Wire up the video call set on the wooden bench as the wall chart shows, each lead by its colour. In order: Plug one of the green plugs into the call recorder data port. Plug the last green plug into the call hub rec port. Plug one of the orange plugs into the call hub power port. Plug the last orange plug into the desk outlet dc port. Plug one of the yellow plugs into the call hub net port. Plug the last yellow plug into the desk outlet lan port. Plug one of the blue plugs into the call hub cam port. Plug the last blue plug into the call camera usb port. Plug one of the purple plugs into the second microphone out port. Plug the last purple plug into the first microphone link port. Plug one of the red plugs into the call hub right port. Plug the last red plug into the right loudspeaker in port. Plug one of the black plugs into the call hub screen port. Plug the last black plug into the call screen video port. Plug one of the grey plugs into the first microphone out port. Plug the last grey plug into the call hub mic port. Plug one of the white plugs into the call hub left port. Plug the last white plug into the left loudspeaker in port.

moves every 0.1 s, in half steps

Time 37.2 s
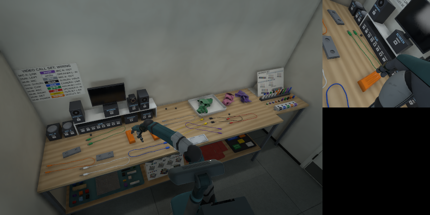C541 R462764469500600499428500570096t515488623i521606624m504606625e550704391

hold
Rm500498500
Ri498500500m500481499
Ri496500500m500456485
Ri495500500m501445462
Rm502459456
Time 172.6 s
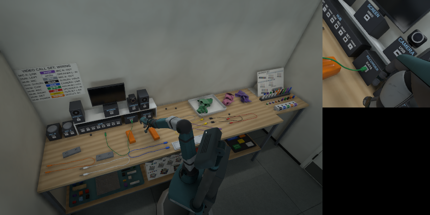C541 R464792525483594531434466567016t515525624i516569625m506543574e542700437

R384508469527456478500
R386508469527458480500
R388508468527458480500
R388508468529460479500
R390510468530460481500
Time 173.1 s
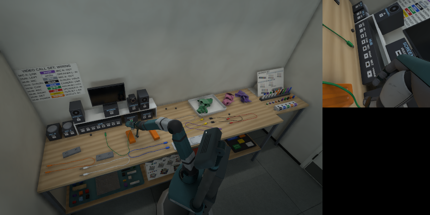C541 R436794519486587548409470528016t515525624i516569625m506543574e528706442

R390510468530462481500
R396510471528464484500
R432506480519478491500
R472502488508490499500
hold
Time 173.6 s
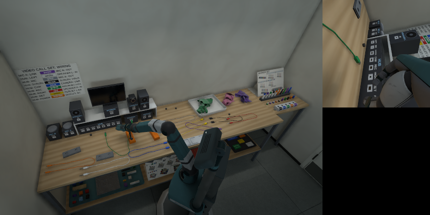C541 R419795515483579559403476504016t515525624i516569625m506543574e518712443

R498500498500500500500
hold
R500500500
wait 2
R502500500
hold
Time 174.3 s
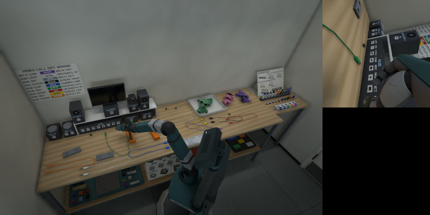C541 R419795515483579559403476504016t515525624i516569625m506543574e518712443

hold
hold
R456504489513486494500
R414510477526472486500
R395516474532466483500
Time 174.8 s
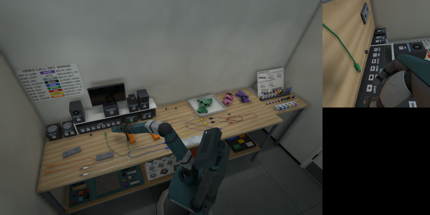C541 R410796513481574564402481493016t515525624i516569625m506543574e513715444

R395514474534466485500
R396516471534468487500
R401522473533470489500
R430532478523480492500
R462536488514488498500
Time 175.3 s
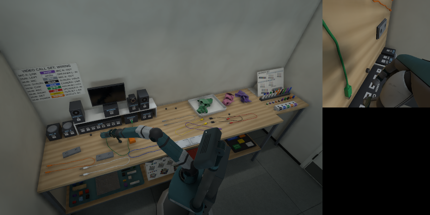C541 R385802507470557576407500464016t515525624i516569625m506543574e498729445

R485524494
hold
hold
hold
R494512517500502500500
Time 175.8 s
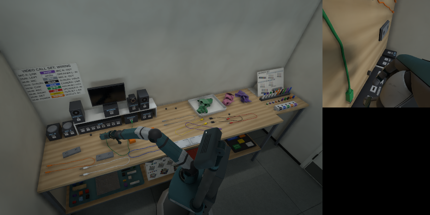C541 R383804507469556577407500463016t515525624i516569625m506543574e496731445

R491526534500504500500
R490536540500504498500
R491532536500504500500
R493528523
R498526512
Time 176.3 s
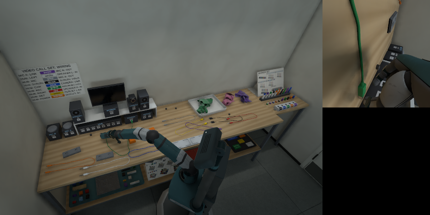C541 R381813515472556578406500466016t515525624i516569625m506543574e493740450

R501526504
R500522502500500500500
R500514500
R500506500
R500500500
hold
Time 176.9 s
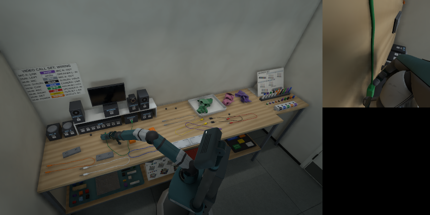C541 R381816516472556578406500466016t515525624i516569625m506543574e492743450

Rt500504500i500497500
hold
R500500500i500497500
Rt500503500i500497500
Ri500497500
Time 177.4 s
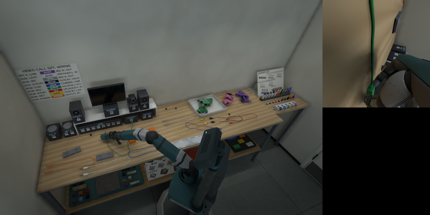C541 R381816516472556578406500466010t516529624i516565625m506543574e491743450

Rt500503500i500497500
Ri500496500
Rt500503500
Ri500496500
Rt499503500i500496500
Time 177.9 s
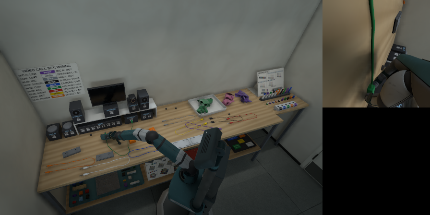C541 R381816516472556578406500466005t516532624i516561625m506543574e491743450

Rt500499500i500499500
Rt500505499i500495498m500500499
Rt501511497i502490496m500500497
Rt501515495i502487495
Rm500500497
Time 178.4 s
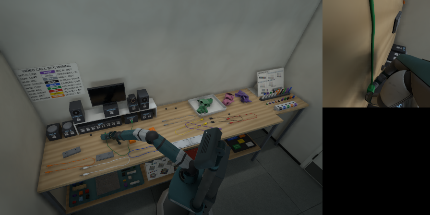C541 R381816516472556578406500466003t515534624i516558625m506544572e491743450

Rt501515495i502487495m500500497
Rm500500497
Rm500500497
Rm500500497
hold
Rt502514495m500500497
hold
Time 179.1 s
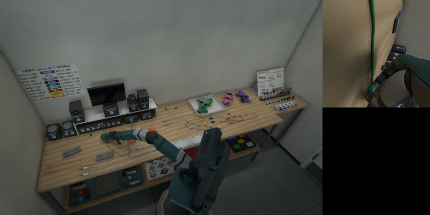C541 R381816516472556578406500466002t515534624i516558625m506544566e491743450

Ri502487496m500500497
R500496500
R500480500
R500460500m500501499
R500452500
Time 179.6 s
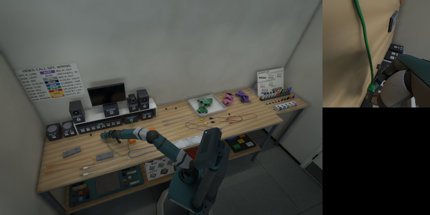C541 R381811516472556578406500466002t516534623i516559625m506545563e492741450

R502458500
R500474500
hold
hold
hold
R500484500506498501500
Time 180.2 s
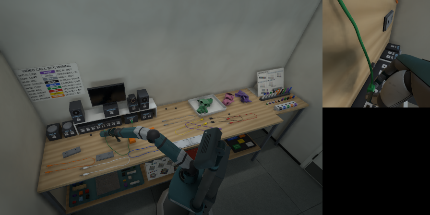C541 R381807516472556578406500466003t516534623i516559625m506545563e494738449

R496474503510496502500
R491494518510498502500
R483522535509500503500
R482530541504502501500
R487518534
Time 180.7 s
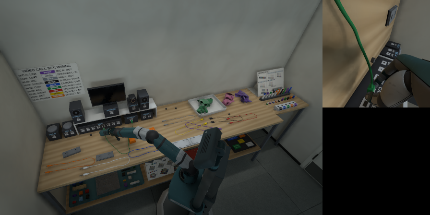C541 R378807521470550581406501465003t516534623i516559625m506545563e492744452

R495506519500502500500
hold
R500500500
hold
Ri503485494
R497500505502500500500
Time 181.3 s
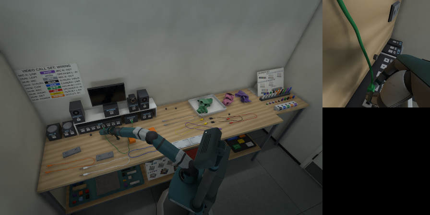C541 R377808524471550582406501466003t516534623i516559625m506545563e491747453

R495500509
R496500511
R497498509
R497500507
R497502507
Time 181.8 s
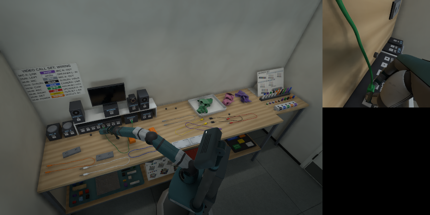C541 R376808526471549582406502466003t516534624i517558625m506545563e490749454

R497500507
R499498508t502515495
R499498506
R497498507500500502500
R499500506
